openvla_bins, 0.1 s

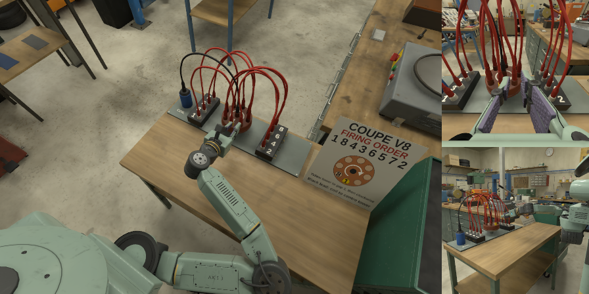R 46 -75 827, 49 -53 69, 86 43 -27, 21. Base. Camera 851, -1 -51 -86

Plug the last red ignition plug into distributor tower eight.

122 132 116 116 123 132 127 128 128 128
